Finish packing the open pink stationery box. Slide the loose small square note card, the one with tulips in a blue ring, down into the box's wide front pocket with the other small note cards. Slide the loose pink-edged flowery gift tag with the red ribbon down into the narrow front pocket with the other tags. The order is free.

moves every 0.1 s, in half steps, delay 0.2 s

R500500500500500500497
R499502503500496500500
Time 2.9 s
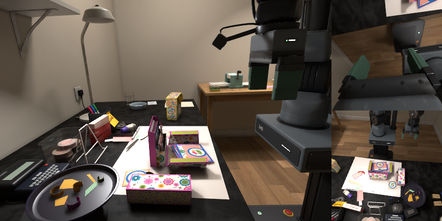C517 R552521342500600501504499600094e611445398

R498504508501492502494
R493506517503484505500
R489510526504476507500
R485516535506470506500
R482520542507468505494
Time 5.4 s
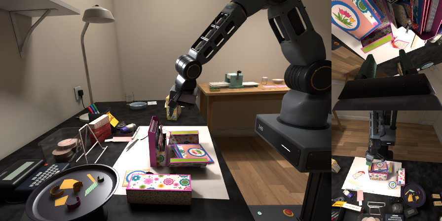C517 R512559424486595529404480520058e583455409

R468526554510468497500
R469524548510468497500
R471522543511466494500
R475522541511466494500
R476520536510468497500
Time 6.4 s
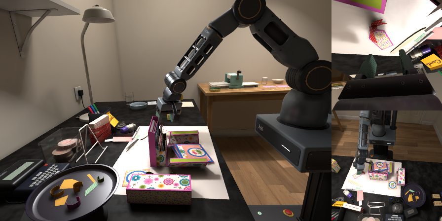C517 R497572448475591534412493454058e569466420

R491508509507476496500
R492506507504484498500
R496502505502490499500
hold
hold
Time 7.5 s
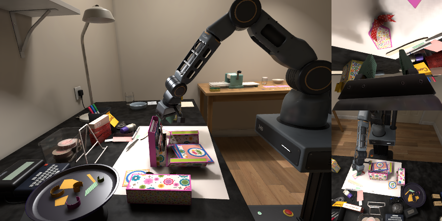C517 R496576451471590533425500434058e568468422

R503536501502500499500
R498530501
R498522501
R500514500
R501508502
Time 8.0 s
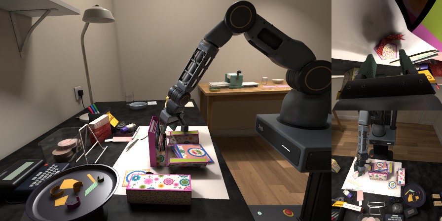C517 R499585451471590533425501434058e564473423

hold
hold
R498506501500500500492
hold
hold
hold
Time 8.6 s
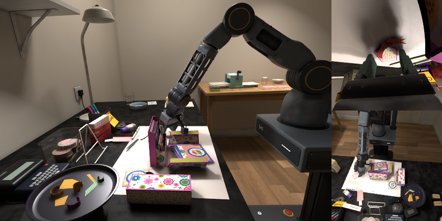C517 R499587451471590534425500434058e563474423

R501506502500500500492
hold
R501506502499500498492
hold
R501506502500500500500
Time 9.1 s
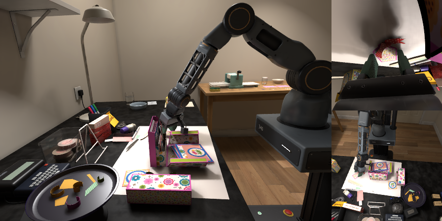C517 R499587451471590534425500434050e563474423

hold
hold
R500500500
R500492500
R502478499
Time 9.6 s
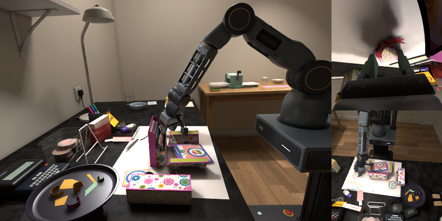C517 R499587451471590533425500434050e563474423

R502466499
R502468499
R502476499
R502488499
R500496500
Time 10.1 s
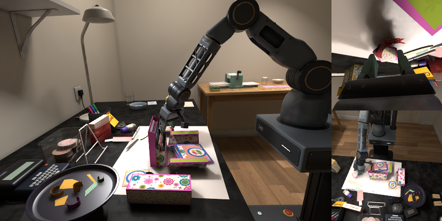C517 R499580451471590533425500434050e566470422

hold
hold
R500496500497504504500
R502492499494508506500
R503486496490514510500
R503482494485520515500
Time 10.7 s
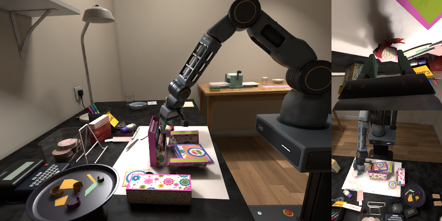C517 R499579450471590533424499435050e567469422

R503478494483524518500
R503478494480524518500
R504478491480524518500
R506480490482524517500
R503478489482526517500
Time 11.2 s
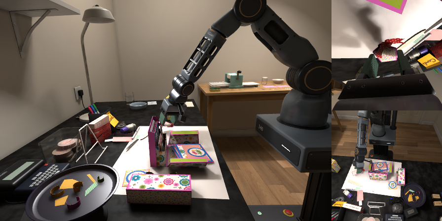C517 R500574449464589526415480452050e572464422

R505480488480524518500
R506482485480524518500
R503480485479524516500
R504482482479522516500
R504482482477522517500
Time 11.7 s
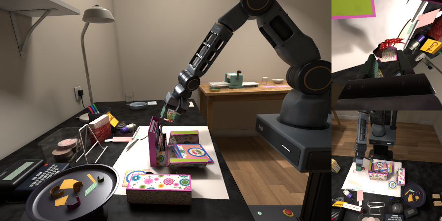C517 R501568446454587520412458479050e577460422

R504484482476524515500
R503486480476522515500
R504486478475520513500
R504486478474520512500
R504486478473520513500
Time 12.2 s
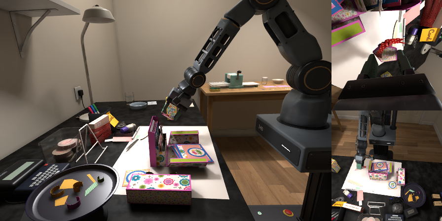C517 R502563441445583513418444509050e582456421

R502488478472520511500
R502488478472520511500
R503490476472520511500
R501490477472520511500
R501492477472520511500
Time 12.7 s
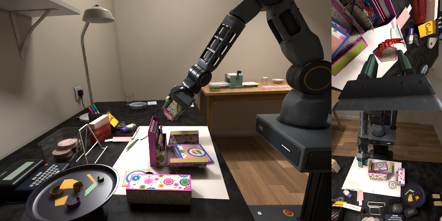C517 R503559435438578504430441540050e586454419

R500492475471518509500
R500492475473518508500
R500494475473520508500
R500494475471520509500
R501494477471518509500
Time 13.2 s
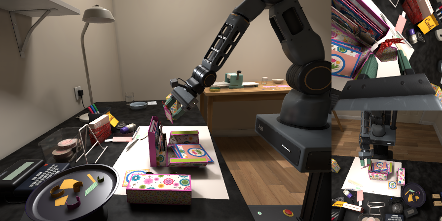C517 R503557428431572497445450567050e588453418

R499496478471518509500
R498498476473520508500
R497500474473522510500
R497500477473522510500
R498500479473522510500
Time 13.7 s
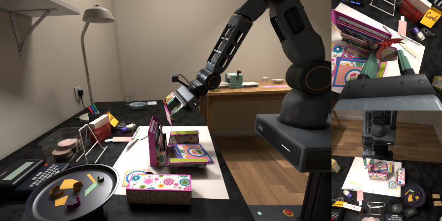C517 R503555421424564492464468588050e588452416

R496502480476524511500
R496506480478524510500
R495508482480524509500
R495508487480524509500
R497508490486518508500
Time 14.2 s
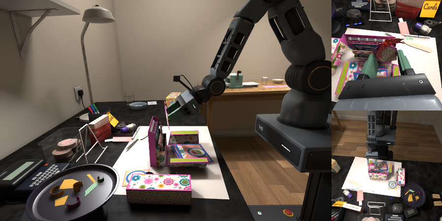C517 R502556415417555496488488599050e585454413

R497506495491512505500
hold
hold
hold
R495506498
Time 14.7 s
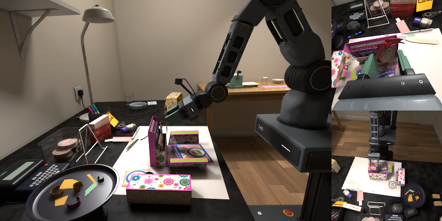C517 R501557413414550503503500600050e581456411

R490512499
R487516498
R488520499
R493522499
R500522500499500498509
